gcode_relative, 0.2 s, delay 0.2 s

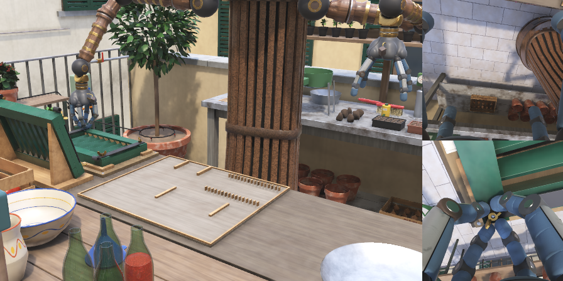R 245 -813 86, 0 0 -100, 29 -96 0, 18, tips 0 -19 179, 20 -12 179, 0 18 179, -20 12 179. L 395 548 405, 0 0 -100, 63 -77 0, 195, tips 0 110 179, 110 0 179, 0 -110 179, -110 0 179. Base. Camera 2086 582 728, -89 -35 -31, -37 93 1

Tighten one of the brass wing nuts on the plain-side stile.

T1 G91 G1 X-1.0 Y-0.2 Z0.2 A0.1 B0.1 C19.5 S25.5
T1 M100 (thumb) 0.0 -1.0 0.0
T1 M100 (index) 2.1 3.3 -0.3
T1 M100 (ring) -2.1 -3.2 0.0
T2 G91 G1 X-0.2 Y-0.2 Z0.1
